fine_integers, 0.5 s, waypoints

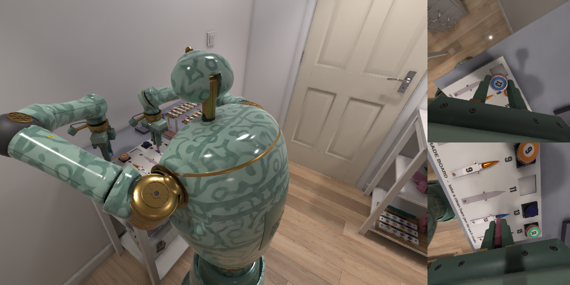R 443 -63 74, 0 0 -100, 100 -1 0, 11. L 526 115 81, 0 0 -100, 74 -68 0, 36. Base. Camera -169 420 625, 44 -68 -59, -82 -57 3
44289,-6310,7368,22323,22103,58,1109,52611,11477,8089,-28740,-12621,30,3601,0,0,0

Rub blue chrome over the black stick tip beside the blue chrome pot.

46331,-6628,7113,22399,22128,-2,1,52601,11404,8092,-28768,-12537,17,2227,-9,49,-1
